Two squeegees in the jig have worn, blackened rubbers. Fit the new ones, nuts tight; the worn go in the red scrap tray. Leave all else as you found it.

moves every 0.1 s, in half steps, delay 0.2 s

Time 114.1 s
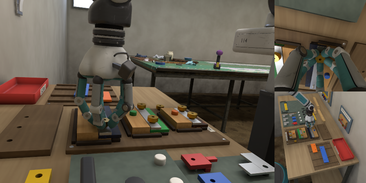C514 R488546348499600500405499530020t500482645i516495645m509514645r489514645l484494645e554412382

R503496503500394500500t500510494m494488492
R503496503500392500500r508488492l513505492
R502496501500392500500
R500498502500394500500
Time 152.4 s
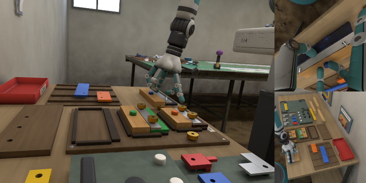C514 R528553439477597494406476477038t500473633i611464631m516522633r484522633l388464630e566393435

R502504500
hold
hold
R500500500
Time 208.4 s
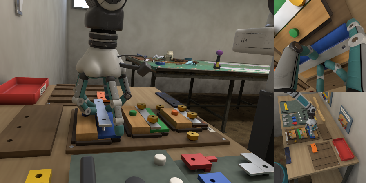C514 R483547363498600508403500476023t500480633i593469643m511515634r488516633l403468642e551413387

R503506503
hold
hold
hold
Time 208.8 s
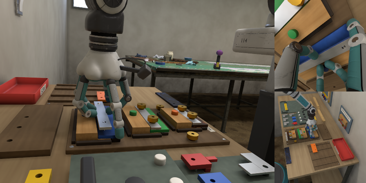C514 R483549363498600508403500476023t500480633i594469643m511515634r488516634l403468642e551414387

Rt500503498m500497499r500498499l498499498
Rt500500501i499500500m500499500r500499500l499500500
R500496502t500499500i499500500m500501500r500501500
R500494502i500500501m501501500r499501500
R502494501t500498500i500500501m501502500r499502500
R502492501t500498500i501500500m502502500r498502500
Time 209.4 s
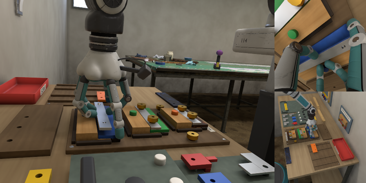C514 R483548363498600508403500476024t500479633i594469643m511516634r488516634l403469642e551413387

R500490502t500495499i508498494m504505499r497504499l492497494
R500488502t500492499i510497493m505507499r496506499l491497493
R501480504t500494500i512496492l491497493
R501470504498500500500i511497492l492497493
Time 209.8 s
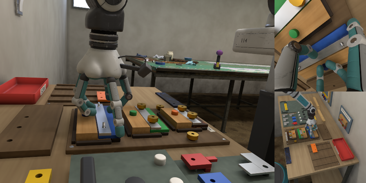C514 R483547363498600508403500476032t500476633i598468641m513519633r486519633l399467639e551412387

R498464511491500498500i509497493l493498494
R497468515485500495500m501500500
R497480513i503499497l497499497
R499492506496502499500
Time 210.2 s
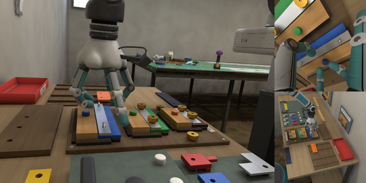C514 R483542363499600505403500476042t500471633i609464632m517524633r483523633l390464632e553409389

hold
hold
R502494501
R502490501
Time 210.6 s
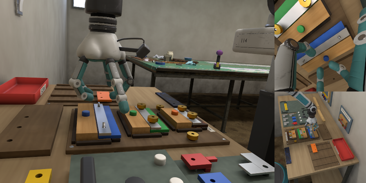C514 R482540365500600500403500477042t500471633i612463630m517523633r483523633l387464629e553408391

hold
hold
hold
Rt500498502i499500501m501502502r498502502l501500501
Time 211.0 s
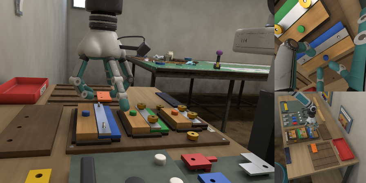C514 R483539365500600500403500477042t500471633i612463630m517523633r483523633l387463629e553407391

Rt500485511i493502506m509512511r491513511l507502507
Rt500466516i483505512m522530516r478531516l517505513
Rt500453512i477508515m531543511r469543512l524508515
Rt500459504i480507512m527538503r473537503l521507512
Rt500471497
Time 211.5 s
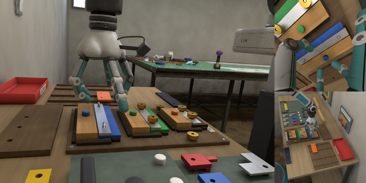C514 R483539365500600500403500477072t500456644i606465635m526535644r474535644l393465635e553407391

Rt500486497r493509497
hold
Ri499500500
hold
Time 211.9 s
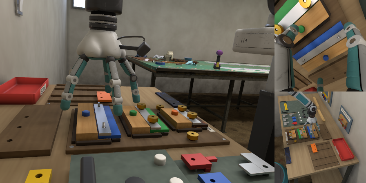C514 R483539365500600500403500477158t500411647i587472647m552572647r448572647l414472646e553407391

R505498503500496500500t500507500i496501500m498497500r502497500l504501500
R511498502500488500500t500510500i493502500m496494500r504494500l507502500
R516498498500482500500t500512500i491503500m495492500r506492500l509503500
R518498498500480500500t500509500i490503499m494492499r506492500l510503500
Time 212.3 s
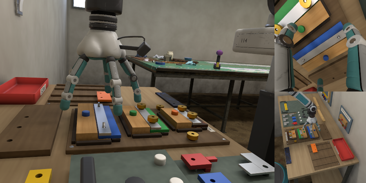C514 R483539365500600500403500476158t500412647i585472647m552572647r448572647l415472647e553407391

R522498497500476500500t500507500i490503499m494492499r506492500l510503500
R524498496500474500500t500505500i490503500m494492500r506491500l510503500
R526498498500472500500t500504500i490503500m494492500r507491500l510504500
R526498498498468500500t500505500i490504500m494491500r507491500l511504500
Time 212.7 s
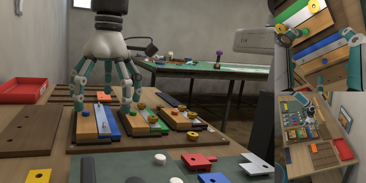C514 R487539364500600500409500459133t500426647i571477646m544560647r456560647l429477647e556405391

R530500497500466500500t500506500i489504500m493491500r507491500l511504500
R530500495500466500500t500507500i489504500m493491500r507491500l511503500
R530498495500466500500t500508500i489504500m493491500r507491500l511503500
R532498495500466500500t500508500i489504500m493491500r507491500l511503500
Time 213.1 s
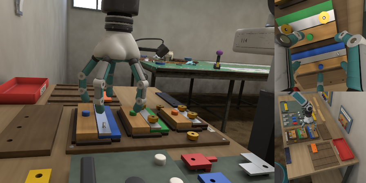C514 R493539362500600500421500438111t500433647i559481647m536550647r464550647l442481647e558402390

R532498495500464500500t500509500i489504500m493490500r507490500l511504500
R530500497500464500500t500508500i488503500m493490500r507490500l511504500
R530500497500466498500t500509500i488503500m493490500r507490500l511504500
R532498495500466498500t500510500i488503500m493490500r507490500l511504500
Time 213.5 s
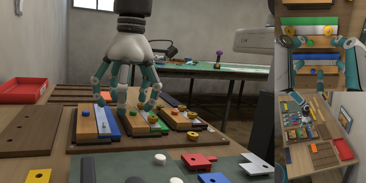C514 R499539361499600500440500420086t500443647i546486647m528539647r472539647l454485647e561400389

R532498495500466500500t500511500i489504500m493490500r507490500l512504500
R530498495500464500500t500511500i489504500m493490500r507490500l512504500
R530500497500464500500t500511500i495502500m497495500r503495500l506502500
R530500497500466500500t500511500i495502500m497495500r503496500l505502500
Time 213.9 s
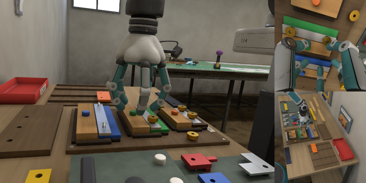C514 R505539359500600500460500408063t500453647i534489647m521529647r479529647l465489647e563398388

R532498496500466500500t500511500
R532498495500464500500t500502499i497501499m498497499r502497499l504501499
R530500495498464500500t500505497i491503496m494492496r506492496l509503496
R530500495498466500500t500503500i499500500m499500500r500500499l501500500
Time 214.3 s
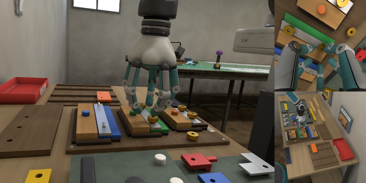C514 R511539358500600501486500401044t500467647i527491647m517523647r484523647l473492647e566396388

R530498497500466500500t500503501
R532498496500464500500t500502502r497504502
R532498495500464500500t500502500i497501499m498498499r502498500l503501499
R532500495500466498500i501500500m501501500r500501501l499500500
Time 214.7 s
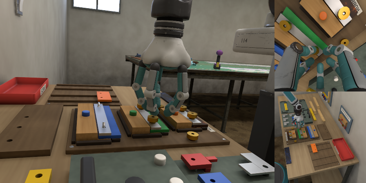C514 R518540356499600500516500401037t500471647i524492646m515521646r485521646l476492647e570394387

R530500497500466498500
R530498497500466500500
R530498495500466500500r499501500
R530500495500466500500
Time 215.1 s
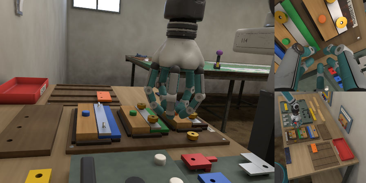C514 R525540355500600500541500409037t500473646i524492646m515521646r485521647l476492646e573392386

R526500496500470500500
R524500498500472500500
R522500499500476500500
R520500497498478500500
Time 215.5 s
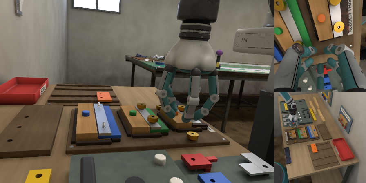C514 R530540354500600500560500420038t500473646i525492646m516522647r484522647l475492647e574391385

R518502498498480500500
R515502501500484500500
R512502499500488500500
R508504500
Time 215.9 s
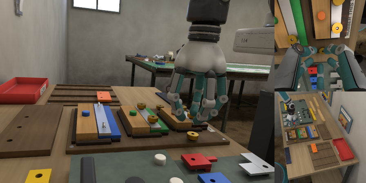C514 R534541353500600500574500433038t500473646i525492646m516522647r484522647l475492647e576390384

R507508503
R505512503
R502508501
R500502502
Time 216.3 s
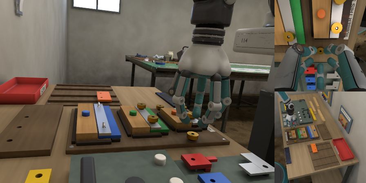C514 R536542352500600500576500435038t500473646i525492646m516522647r484522647l475492647e576391383

hold
hold
R500516502
R500532502
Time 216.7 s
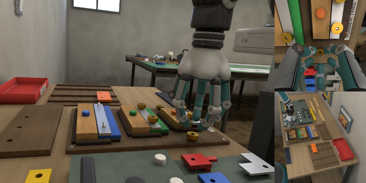C514 R536543352500600500576500435038t500473646i525492646m516522647r484522647l475492647e575392383

R501538504
R500532502t500501500i499500500m499498500r501499500l502500500
R501518504t500505500i496501500m497496500r503496500l505501500
Rt500508500i492502500m495493500r505493500l508502500
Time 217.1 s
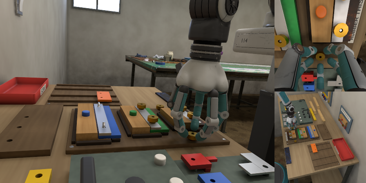C514 R536550352500600500576500435038t500473646i525492646m516522647r484522647l475492647e572395380

Rt500510500i490503500m497496500r506492500l505502500
R502498501t500505500i495502500m497495500r503495500l505502500
Rt500502500
Rt500503497i494502496m496494496r504494495l507502496
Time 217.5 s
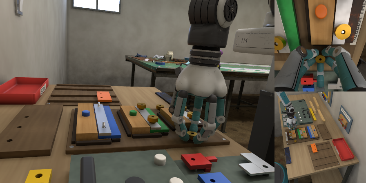C514 R536552353500600500576500435023t500482647i518494647m512517647r489516647l481494647e571397379

Rt500508495i487504492m492489492r509488491l513504492
R500496502t500512493i482506489m490486489r511485489l517505489
R500486502t500511494i483506490m490488491
R500474502i484506490r510487491
